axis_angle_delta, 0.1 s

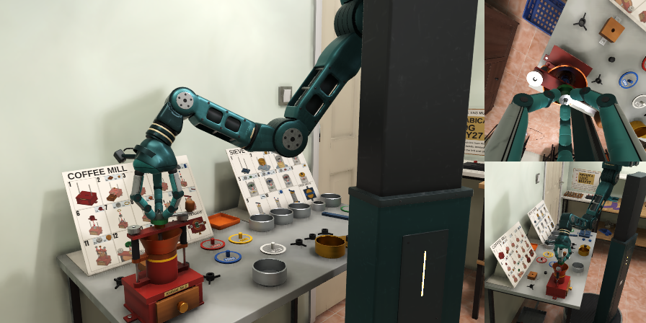R 56 516 227, 0 0 -100, 41 -91 0, 20, tips 0 -18 152, 16 9 152, -16 9 152. Base. Camera -766 576 481, 94 -29 -18, -30 -95 -2

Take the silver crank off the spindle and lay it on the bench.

position: 0.0 0.0 0.0; gripper: 0.1; thumb: 0.0 2.1 -1.1; index: -2.5 -1.4 -1.6; middle: 2.5 -1.4 -1.6
base: 0.0 0.0 0.0
